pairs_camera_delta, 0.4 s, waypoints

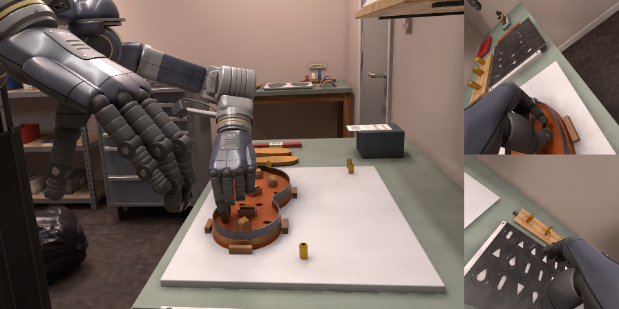R -99 29 384, 5 97 25, 98 0 -20, 96, tips 15 -12 123, 21 106 124, 4 106 125, -13 107 122, -28 104 102. L -12 99 766, 4 98 22, 10 -22 97, 1, tips 15 -35 124, 16 -57 125, 7 -46 63, -10 -43 56, -22 -42 51. Base. Camera 331, -6 -97 -24

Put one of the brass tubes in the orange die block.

R: position x=+0 y=+0 z=+0 | L: position x=+0 y=+2 z=+0 rotation rx=+0.2 ry=+0.0 rz=+0.1 grip=-1 thumb thumb_x=+1 thumb_y=-8 thumb_z=-2 index index_x=+1 index_y=+8 index_z=-2 middle middle_x=+0 middle_y=+0 middle_z=+0 ring ring_x=+0 ring_y=+0 ring_z=+0 little little_x=+1 little_y=+1 little_z=+1 | base forward=+0 left=+0 turn_left=+0.0
